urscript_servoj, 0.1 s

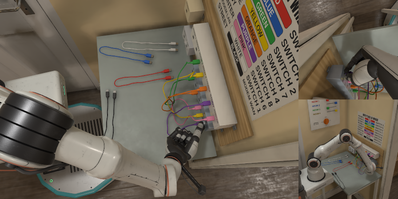R joints 36 45 105 60 58 33, 678 -164 113, 80 60 -8, -13 4 -99, 0, tips 11 58 174, 25 74 177, 9 64 89, -14 61 79, -31 59 72. Torso joints 556. Camera 451 -269 920, 7 32 -95, 97 -24 -1
servoj([0.6300, 0.7817, 1.8383, 1.0507, 1.0053, 0.5675])
rq_move(255)
set_thumb([0.011, 0.058, 0.174])
set_index([0.025, 0.074, 0.177])
set_middle([0.009, 0.064, 0.089])
set_ring([-0.014, 0.061, 0.079])
set_little([-0.031, 0.059, 0.072])
set_torso([0.556])

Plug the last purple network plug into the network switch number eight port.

servoj([0.6151, 0.7882, 1.8250, 1.0561, 1.0108, 0.5713])
set_thumb([0.024, 0.085, 0.165])
set_index([0.028, 0.049, 0.165])
set_little([-0.031, 0.059, 0.073])
